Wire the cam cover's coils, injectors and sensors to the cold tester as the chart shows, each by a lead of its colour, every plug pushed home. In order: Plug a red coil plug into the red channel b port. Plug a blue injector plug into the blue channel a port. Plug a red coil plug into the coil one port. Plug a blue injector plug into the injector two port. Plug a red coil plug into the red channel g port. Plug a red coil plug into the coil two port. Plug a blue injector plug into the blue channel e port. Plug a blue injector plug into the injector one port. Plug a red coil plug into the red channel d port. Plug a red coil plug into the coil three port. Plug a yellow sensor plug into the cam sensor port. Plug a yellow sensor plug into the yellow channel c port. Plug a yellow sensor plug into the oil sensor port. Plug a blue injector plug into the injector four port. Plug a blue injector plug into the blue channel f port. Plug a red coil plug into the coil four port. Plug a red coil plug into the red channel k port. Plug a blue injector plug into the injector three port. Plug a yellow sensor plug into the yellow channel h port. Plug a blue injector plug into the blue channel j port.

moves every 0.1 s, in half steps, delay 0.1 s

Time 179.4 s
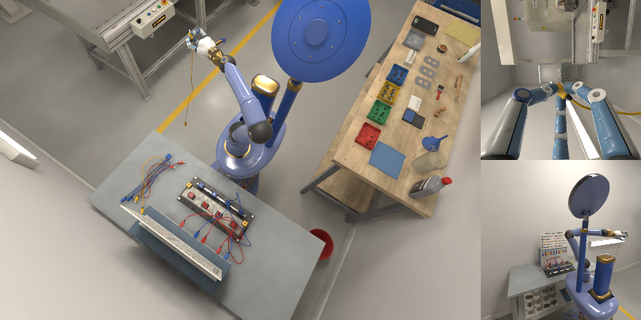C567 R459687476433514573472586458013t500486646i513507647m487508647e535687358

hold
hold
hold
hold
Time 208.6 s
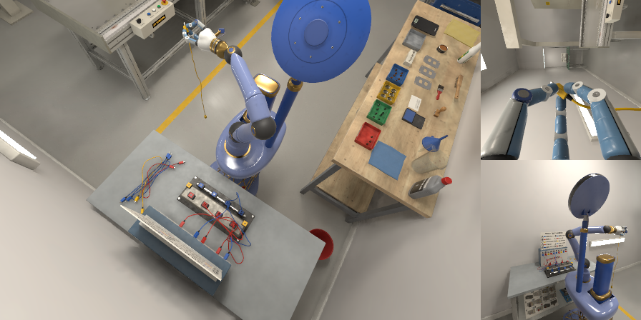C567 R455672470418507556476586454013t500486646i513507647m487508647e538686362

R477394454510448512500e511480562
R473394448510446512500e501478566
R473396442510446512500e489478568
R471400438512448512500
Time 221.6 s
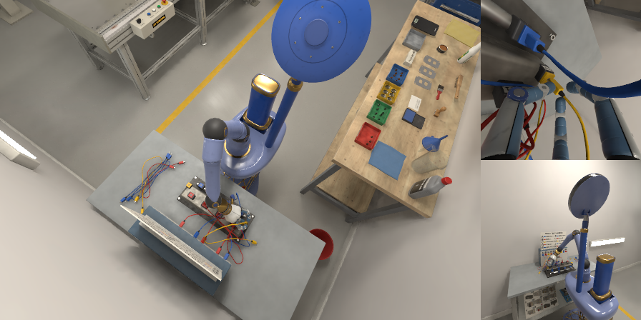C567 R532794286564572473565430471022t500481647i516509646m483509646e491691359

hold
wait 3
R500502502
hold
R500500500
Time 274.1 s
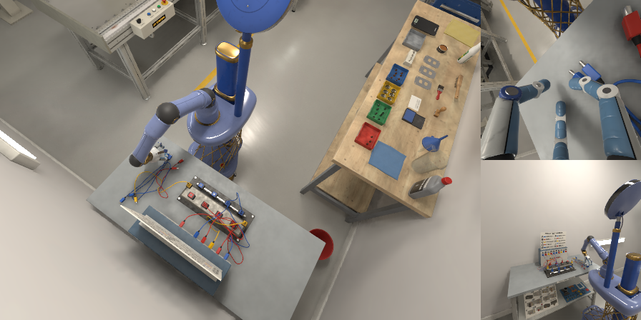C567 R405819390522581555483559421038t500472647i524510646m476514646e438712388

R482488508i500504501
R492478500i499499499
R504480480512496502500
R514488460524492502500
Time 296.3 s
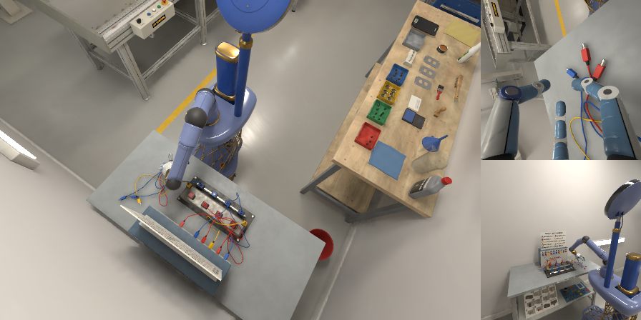C567 R423803368473567569495570429040t500472647i524514647m475514647e469709382

R486544514510498468500
R492542514504498480500
R494542512502500490500
R496526508500500496500
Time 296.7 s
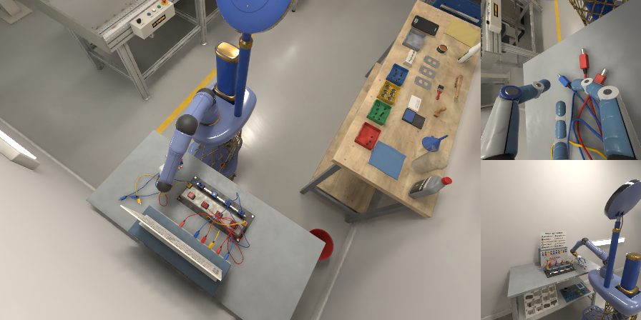C567 R421813371486567573511574434040t500472647i524514647m475514647e459717378

hold
hold
hold
R496506524500498500500t500503500i497498500m503498500
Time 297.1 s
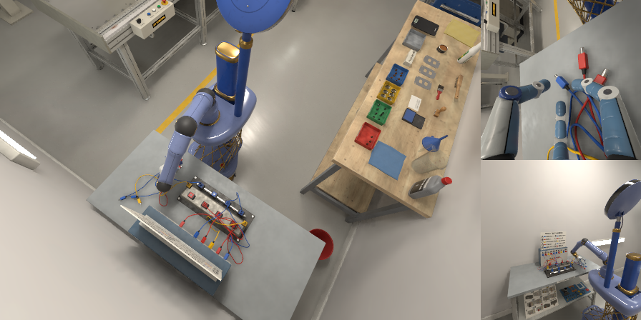C567 R420815371487567573512574434040t500472647i524514647m475514647e458718377

R491514544t500505500i495497500m505497500
R492520538500498500500m505497500
R496524520500498500500t500505500i495497500m505497500
R498522508t500505500i495497500m505497500
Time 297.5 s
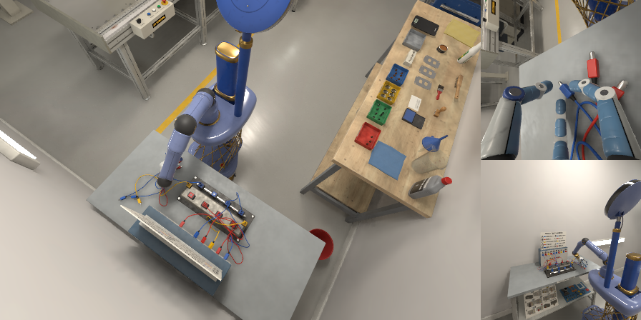C567 R419819378486567573513574434030t500477647i520512647m480511647e457717378

R500518504t500505500i495497500m505497500
R500510500t500505500i495497500m505497500
Rt500505500i495497500m506497500
Rt500505500i495498500m506498500
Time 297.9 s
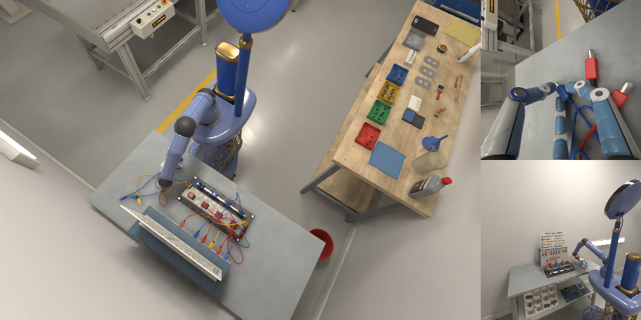C567 R419822379486567573513574434018t500483647i515508647m485508647e457719377

Rt500505500i499500499m502500499
Rt500505500i499500499
Rt500502499i493497497m507497497
Rt500507495i485492492m516492492
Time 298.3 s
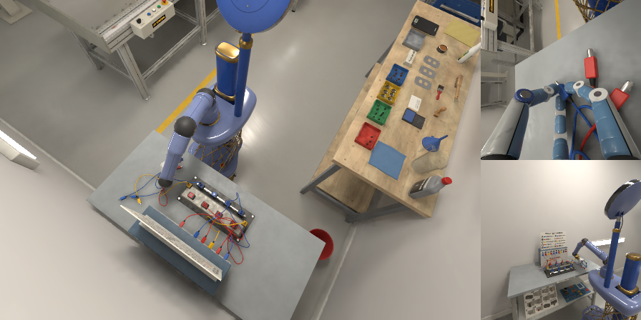C567 R419822379486567573513574434012t500489647i514507647m486507647e457719377

Rt500513491i476487485m524487485
Rt500516490i472486481m528486481
Rt500515491i470487479m529487479
Ri470488478m530487478
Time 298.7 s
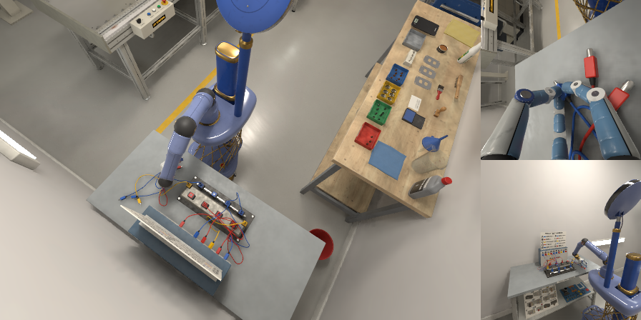C567 R419822379486567573513574434005t500493643i512503646m489503646e457719377

R500496500
R500476500500498500500m530488478
R500452500498494498500t500513492
R500436500496486494500i470489479
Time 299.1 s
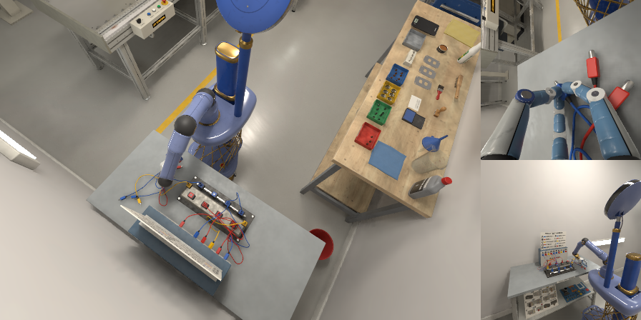C567 R419819379485567573514574434004t500494643i512503646m489503646e457717377

R500428500494476490500
R502414500492466486500
R502398500490460486500
R504390500490456486500
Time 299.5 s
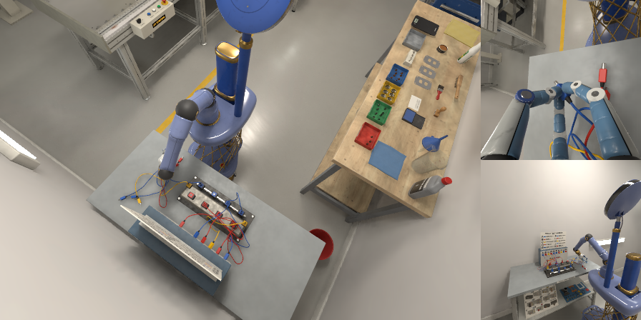C567 R419801379477573564534568435004t500494643i512503646m489503646e460703388

R506390496492454486500t500512493m530489479
R508390490496452488500
R510392484496452490500
R516396478498452492500
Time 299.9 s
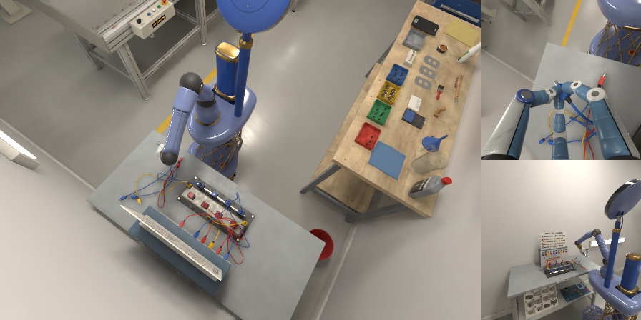C567 R420777377464580549561560448004t500494643i512503646m489503646e464686409

R520400470498454494500i469490479m530490479
R531416450498452496500
R543434433500452498500
R551456419502452500500t500511494i470491479
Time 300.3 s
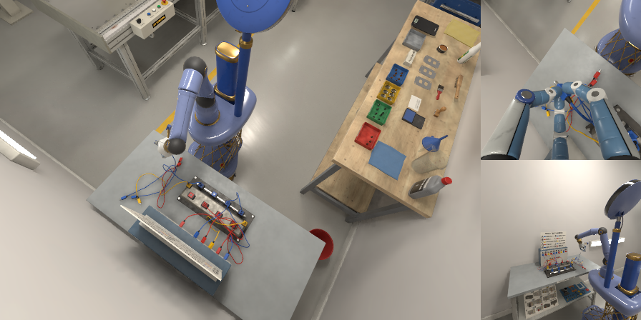C567 R425757368452582531579556473004t500494643i512504646m489504646e468680423

R555474411502450500500
R557490409502450502500
R557500409502452504500t500509495i470491480m529491480
R557508409502452508500e524516462
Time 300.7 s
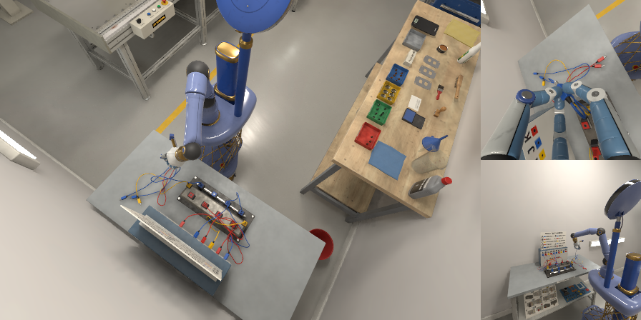C567 R437752349443581513582557504004t500494643i512504646m489504646e471681419

R557512409504450510500e528518460
R559516411504450510500t500508495i471492481m529491481
R559522411504452512500m528492481
R559528413504454514500
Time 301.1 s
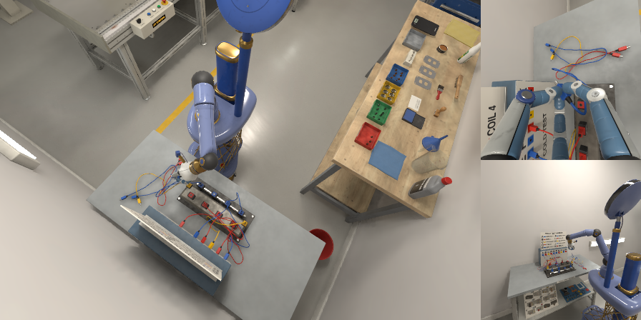C567 R449754328436577494571561535004t500494643i512504646m489504646e476685410

R559534415506454516500t500507496
R559540417506454518500
R559546419504454520500m529492481
R555550419506454522500
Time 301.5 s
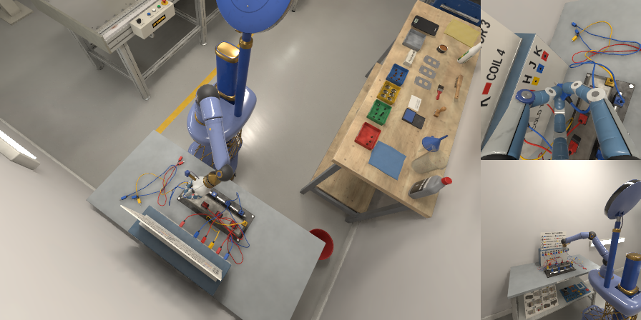C567 R461761309432569475546566559005t500494643i512504646m489504646e482692400

R551554421506456522500
R539552422506460524500m529492480
R525546426504464522500t500506496
R509538434502472518500
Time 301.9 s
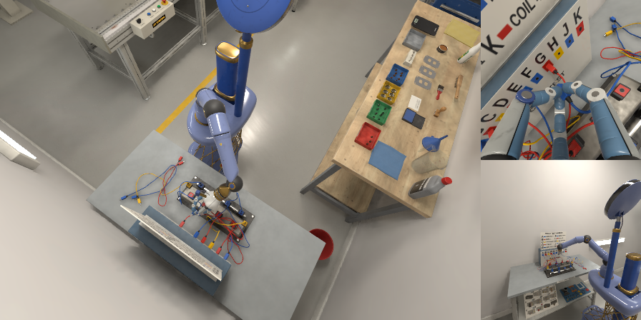C567 R471771292431559458514568572005t500494643i512504646m489504646e488703390

R495530444502480512500i470492480
R487520456500490506500m530491479
R482514466t500508496i468491478m532490477
R486508482t500514491i472487480m528487479
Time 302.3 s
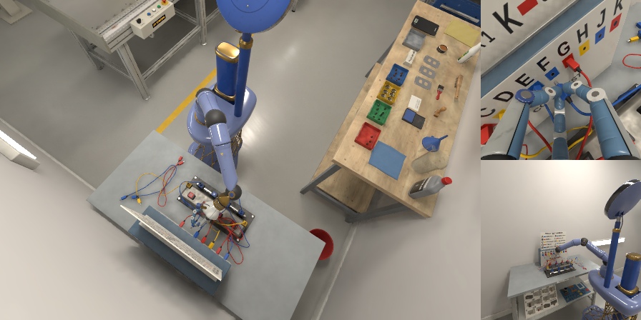C567 R470776280432555451501567574005t500493643i512504646m489504646e490711383

R494504494
Rm528487480
hold
hold
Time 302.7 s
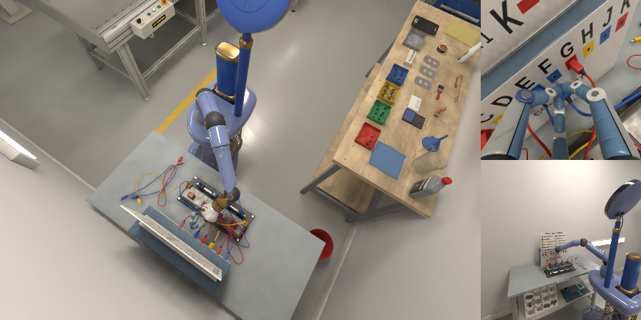C567 R469777278432555451501568574004t500494643i512503646m489503646e489713381

hold
R494498500m528487479
R488498498
R488500498
R494500496
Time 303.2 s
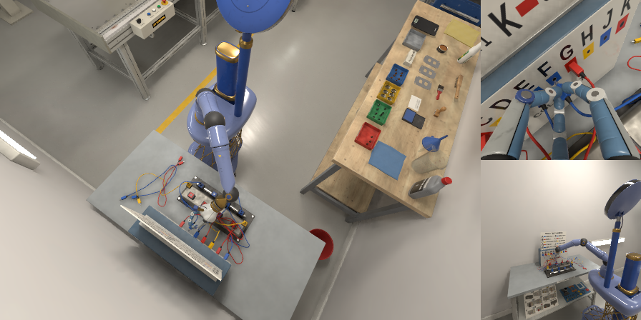C567 R467777278432555451501568574004t500494643i512503646m489503646e489713381

hold
hold
hold
R496500498
R494500496
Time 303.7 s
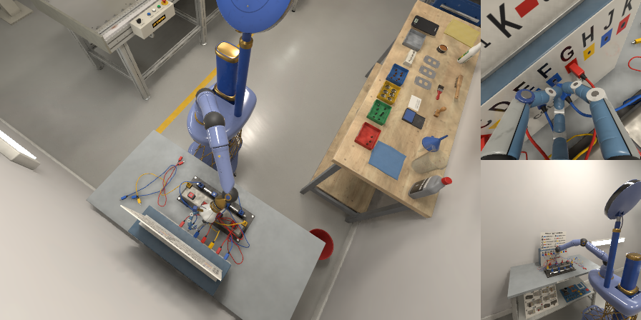C567 R467777278432555451501568574004t500494643i512503646m489503646e488713381

R494498492
R492498488
R490500484
R486500482
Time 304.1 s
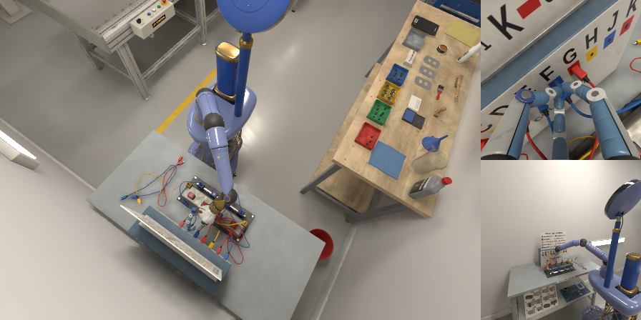C567 R466777276432555451501567574004t500494642i512503646m489503646e488714380

R486500482t500513492i471487479m529486479
R486502482
R486502484
hold
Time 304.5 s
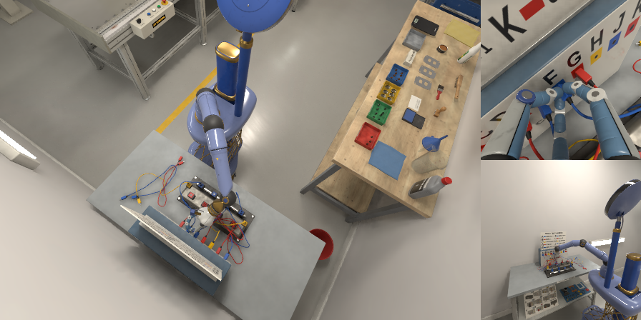C567 R465777274432555451501567574003t500496642i512504646m489505646e487717378

Rm528486479
Ri472486480
Rt500511493m527486480
R492502492t500503497i480491487m519491487
R494502496t500488503i498501497m501501497
R496502498t500477505i510508500m489508500
R498500500t500477505i513510501m487510501
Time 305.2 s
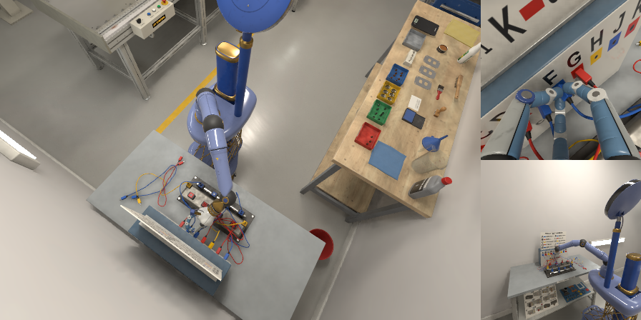C567 R465777274432555451501567574005t500494642i513505646m488505646e487716379

R500500502t500482504i514510502m486510502
R502496502t500482504i507505501m489507501
R510490508t500482504i501501500m492505500
R518482516t500482505
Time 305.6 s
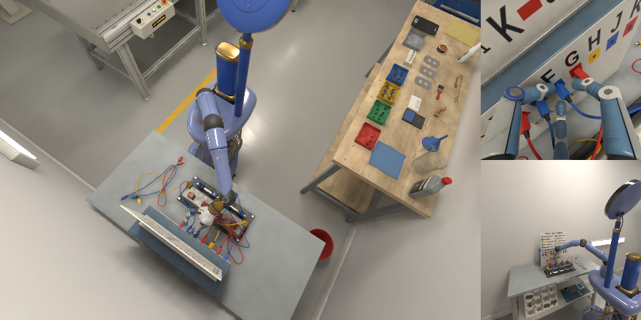C567 R465777275432555451501568574036t500480644i526515647m475515647e487715379

R520476528500504498500t500486504m498501500
R520474540498510494500m500499500
R513478544496520488500t500504499m504497500
R503482544494532482500t500508498m505497500
